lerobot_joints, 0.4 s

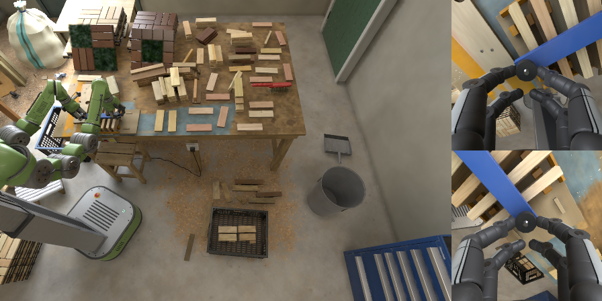R joints -21 31 22 56 126 140 153, 589 -2 854, 0 0 -100, 99 -12 0, 24, tips 18 -21 147, 18 19 147, -18 10 143, -18 -10 144. L joints 0 -28 87 47 130 136 -142, 470 195 854, 0 -1 -100, -3 -100 1, 25, tips 19 19 147, 18 -21 147, -18 -12 144, -18 12 144. Torso joints 670. Base. Camera 127 -972 2091, 40 20 -89, 47 -88 2
{"right_j1.pos": -21.1, "right_j2.pos": 30.9, "right_j3.pos": 22.1, "right_j4.pos": 56.4, "right_j5.pos": 125.6, "right_j6.pos": 140.3, "right_j7.pos": 153.5, "right_grip.pos": 19, "right_thumb_x.pos": 18.4, "right_thumb_y.pos": -21.2, "right_thumb_z.pos": 146.6, "right_index_x.pos": 18.4, "right_index_y.pos": 19.3, "right_index_z.pos": 146.6, "right_middle_x.pos": -18.4, "right_middle_y.pos": 10.1, "right_middle_z.pos": 143.3, "right_ring_x.pos": -18.4, "right_ring_y.pos": -9.7, "right_ring_z.pos": 143.5, "left_j1.pos": -0.2, "left_j2.pos": -28.0, "left_j3.pos": 87.4, "left_j4.pos": 47.3, "left_j5.pos": 129.7, "left_j6.pos": 135.5, "left_j7.pos": -142.2, "left_grip.pos": 19, "left_thumb_x.pos": 18.6, "left_thumb_y.pos": 19.5, "left_thumb_z.pos": 147.3, "left_index_x.pos": 18.4, "left_index_y.pos": -21.1, "left_index_z.pos": 147.0, "left_middle_x.pos": -18.4, "left_middle_y.pos": -12.0, "left_middle_z.pos": 144.4, "left_ring_x.pos": -18.4, "left_ring_y.pos": 12.1, "left_ring_z.pos": 144.4, "t1.pos": 669.8, "forward.pos": 0.0, "left.pos": 0.0, "turn_left.pos": 0.0}

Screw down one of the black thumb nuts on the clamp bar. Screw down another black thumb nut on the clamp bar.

{"right_j1.pos": -20.9, "right_j2.pos": 32.2, "right_j3.pos": 23.4, "right_j4.pos": 52.3, "right_j5.pos": 127.8, "right_j6.pos": 137.4, "right_j7.pos": 130.8, "right_grip.pos": 25, "right_thumb_x.pos": 18.4, "right_thumb_y.pos": -25.0, "right_thumb_z.pos": 146.6, "right_index_x.pos": 18.4, "right_index_y.pos": 24.0, "right_index_z.pos": 146.8, "right_middle_x.pos": -18.4, "right_middle_y.pos": 16.4, "right_middle_z.pos": 143.8, "right_ring_x.pos": -18.4, "right_ring_y.pos": -16.0, "right_ring_z.pos": 144.1, "left_j1.pos": -1.5, "left_j2.pos": -25.3, "left_j3.pos": 82.6, "left_j4.pos": 51.2, "left_j5.pos": 127.0, "left_j6.pos": 138.9, "left_j7.pos": -118.9, "left_grip.pos": 25, "left_thumb_x.pos": 18.6, "left_thumb_y.pos": 23.6, "left_thumb_z.pos": 146.5, "left_index_x.pos": 18.4, "left_index_y.pos": -26.2, "left_index_z.pos": 146.5, "left_middle_x.pos": -18.4, "left_middle_y.pos": -19.8, "left_middle_z.pos": 145.3, "left_ring_x.pos": -18.4, "left_ring_y.pos": 19.1, "left_ring_z.pos": 145.3, "t1.pos": 669.5, "forward.pos": 0.0, "left.pos": 0.0, "turn_left.pos": 0.0}
